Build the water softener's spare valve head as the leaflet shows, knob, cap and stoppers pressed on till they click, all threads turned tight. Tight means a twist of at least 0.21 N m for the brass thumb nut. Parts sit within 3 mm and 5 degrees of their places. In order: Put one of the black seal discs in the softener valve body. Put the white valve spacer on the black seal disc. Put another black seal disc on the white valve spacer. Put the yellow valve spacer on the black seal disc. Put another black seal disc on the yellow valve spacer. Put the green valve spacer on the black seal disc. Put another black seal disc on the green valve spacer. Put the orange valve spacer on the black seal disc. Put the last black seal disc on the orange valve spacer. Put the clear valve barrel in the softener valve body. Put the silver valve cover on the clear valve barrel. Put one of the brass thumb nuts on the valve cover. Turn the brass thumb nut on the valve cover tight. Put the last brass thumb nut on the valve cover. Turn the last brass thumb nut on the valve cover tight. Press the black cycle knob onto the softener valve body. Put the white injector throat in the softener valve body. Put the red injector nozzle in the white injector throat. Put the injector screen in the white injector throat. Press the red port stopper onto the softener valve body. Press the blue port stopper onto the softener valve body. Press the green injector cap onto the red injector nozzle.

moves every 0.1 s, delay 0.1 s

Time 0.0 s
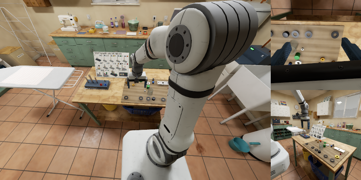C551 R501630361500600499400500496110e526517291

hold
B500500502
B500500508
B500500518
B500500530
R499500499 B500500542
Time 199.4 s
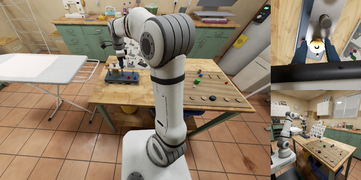C551 R473599385500600500461500592037e515524305

R500500500500444500500
R500499499500444500500
R500499500500445500500
R500500500500445499500
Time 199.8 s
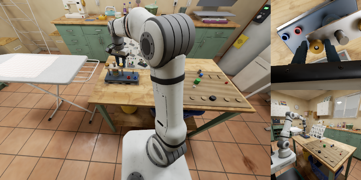C551 R473599385500600500405500533037e515524305

R501500500500444499500
R500500500499444499500
R500500500499444500500
R500500500500444500500
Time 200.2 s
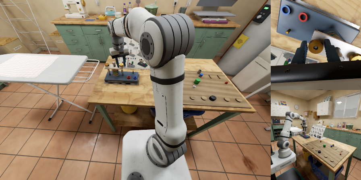C551 R473599386500600500412500452037e515524305

R500499499500444500500
R500500500500444499500
R500500500500444499500
R500500500500445500500
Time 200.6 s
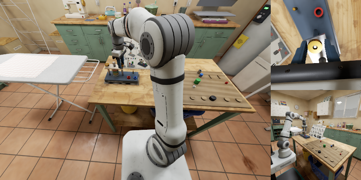C551 R473599385500600500477500403037e515524305

R500499500500445500500
R500500500500444499500
R500500500500444499500
R500500500500444500500
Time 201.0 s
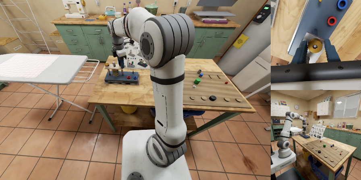C551 R473599385500600500556500417037e515524305

R500500500500444500500
R500500499500444500500
R500500500500444499500
R501499500500448499500
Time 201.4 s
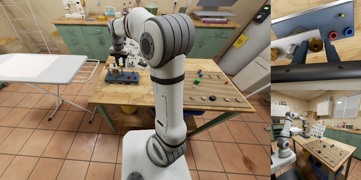C551 R473599385500600500599500486037e515524305

R500499500500468500500
R500500500500489500500
R500500500500498500500
hold
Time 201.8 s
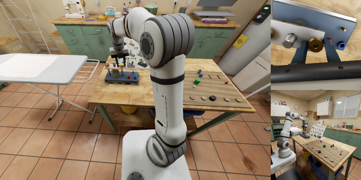C551 R473599386500600500597500526037e515524305

hold
R500500500500501500463
hold
hold
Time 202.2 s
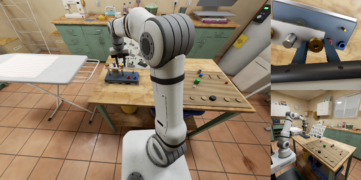C551 R473599385500600500597500525032e515524305

hold
R500500500500503500500
R500500500500523500500
R500500500500544501500
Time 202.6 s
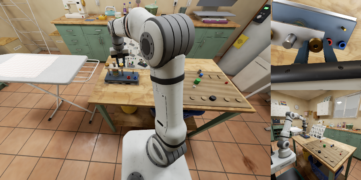C551 R473599386500600500598500520029e515524305

R500500500500554501500
R500500500500556501500
R501500500500556501500
R501499499500556501500
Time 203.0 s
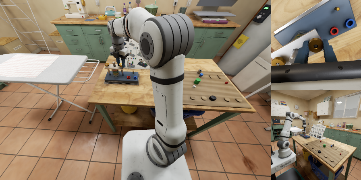C551 R473599386500600500583500444029e515524305

R501499499501556500500
R502499499501556500500
R502499499500556501500
R502499498500556501500
